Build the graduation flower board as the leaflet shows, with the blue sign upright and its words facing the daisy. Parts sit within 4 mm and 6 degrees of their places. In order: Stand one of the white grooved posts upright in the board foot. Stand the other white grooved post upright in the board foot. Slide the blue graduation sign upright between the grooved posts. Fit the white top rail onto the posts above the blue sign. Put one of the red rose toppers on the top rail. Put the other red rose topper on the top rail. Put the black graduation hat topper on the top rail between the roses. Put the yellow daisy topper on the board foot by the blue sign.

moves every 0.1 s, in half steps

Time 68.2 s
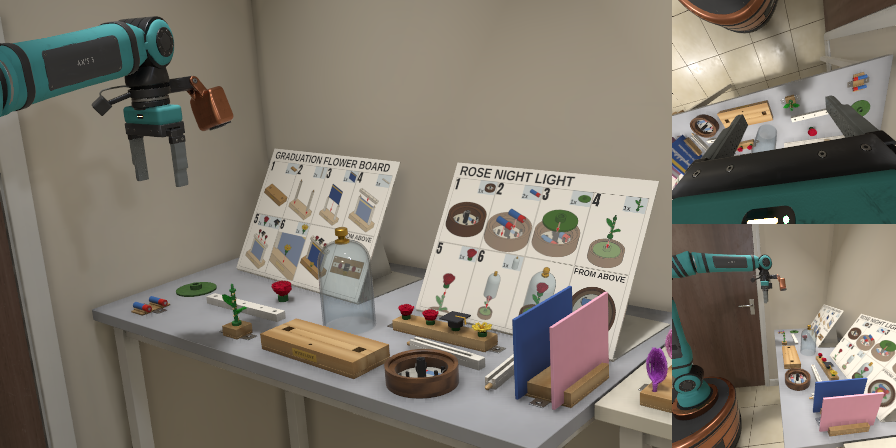C514 R420570620500600500430500572110

R499498497500500500460
R524508484502498497460
R559526463504498493460
R594542444506496490460
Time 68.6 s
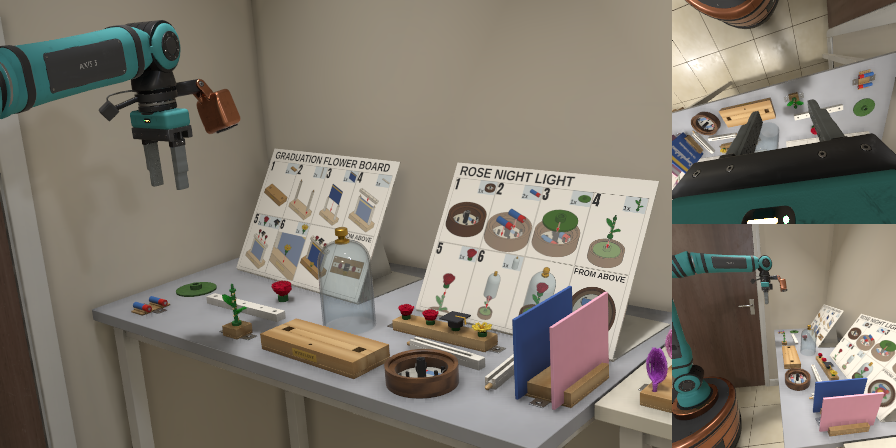C514 R426573617502600501430501571055

R611550436507496488463
R614554433508494486500
R614554433509494485500
R614552433509496485500
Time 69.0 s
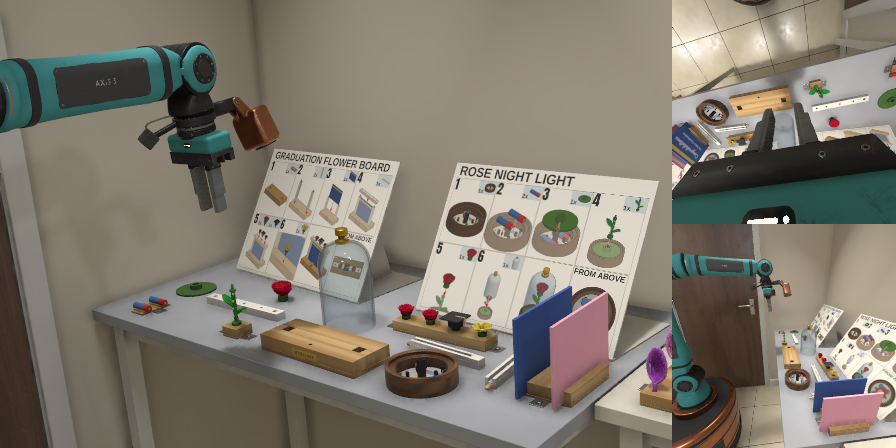C514 R445583606509599506427502569028

R614552433508496484500
R616552434506496485500
R614554433506494485500
R614552433508494484500
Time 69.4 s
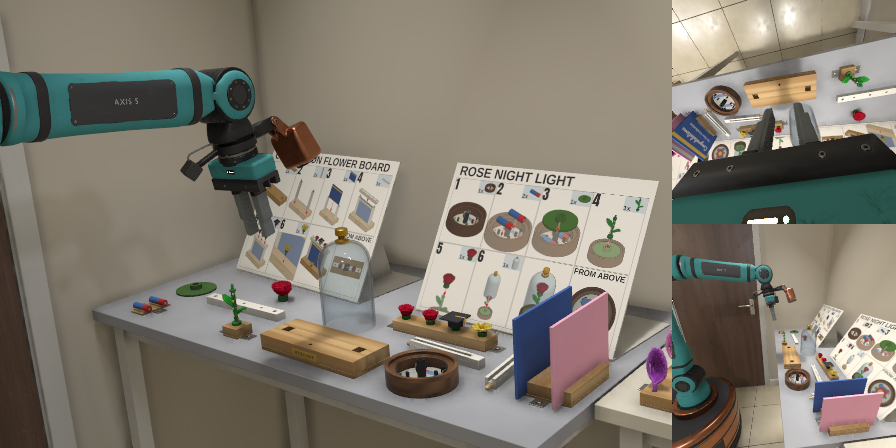C514 R465592595516598511426505567028

R614552433508494484500
R614552433508496484500
R615552436506496485500
R615554436506496485500
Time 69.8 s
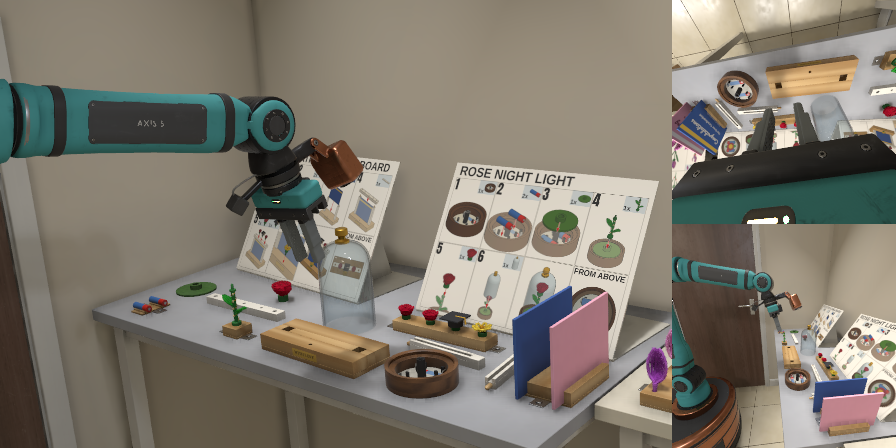C514 R485601585524596516424508565028

R613552435506496485500
R614552433508496484500
R614552433508494484500
R614552433508494484500
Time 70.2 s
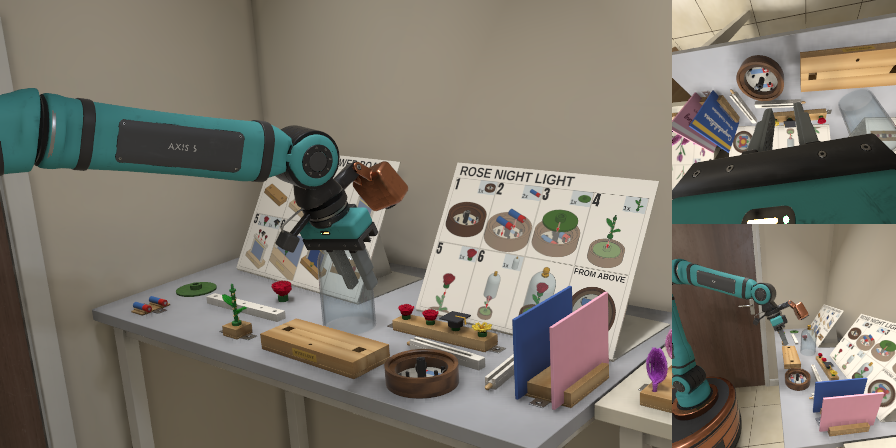C514 R504611574531593521423511563028

R613552435506494485500
R613552435506496485500
R613552435506496485500
R614552433509496485500
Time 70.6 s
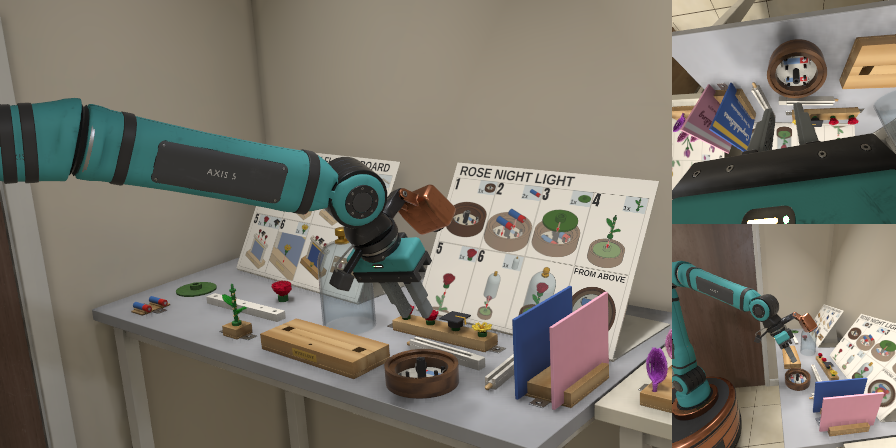C514 R524620563537589527422515561028

R613552435509496485500
R590542447505496487500
R553524469502498492500
hold
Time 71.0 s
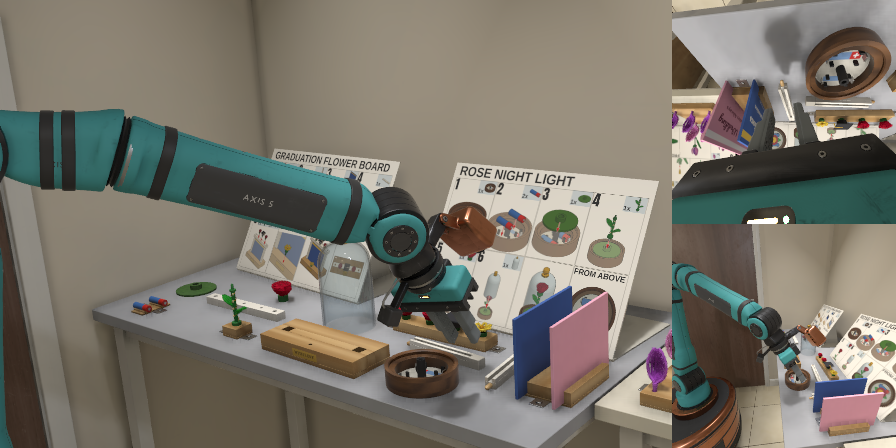C514 R538627555542585531422517560028

hold
hold
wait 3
R496494500
hold
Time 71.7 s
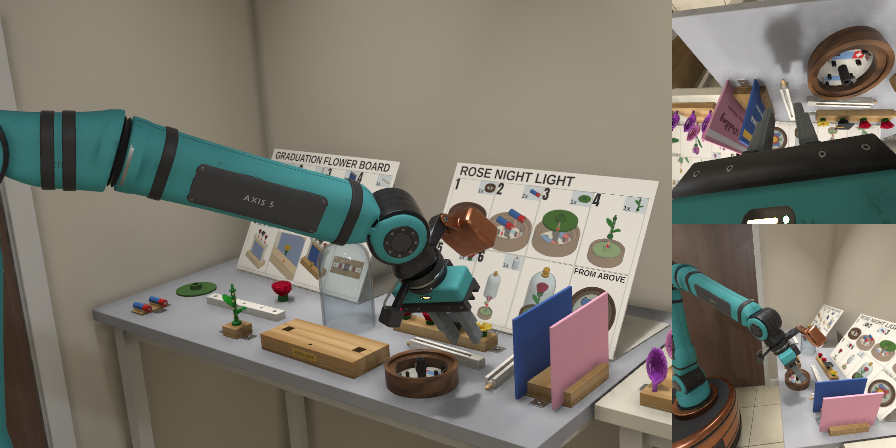C514 R538626555542585530422517560028

hold
hold
R501502503
R511526513
R525552524
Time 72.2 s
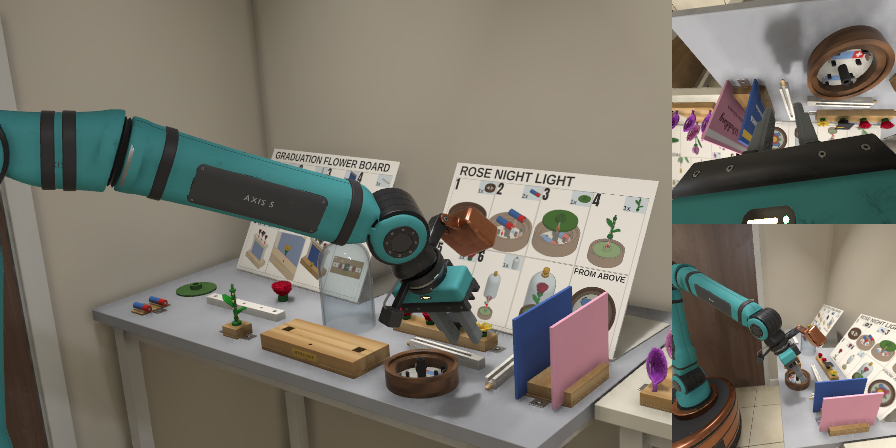C514 R539627555543585530422517560028

R534572532
R536576533
R532566528
R526556523
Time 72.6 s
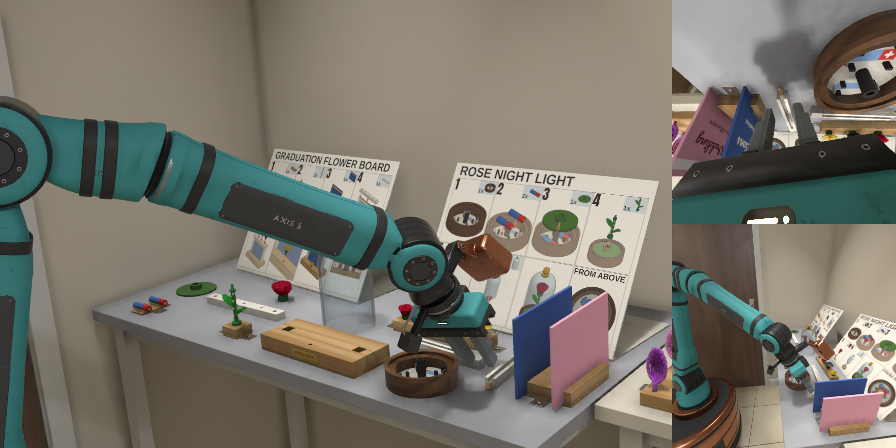C514 R545640561542585530422517560028

R522544518
R517536515
R510522511
hold
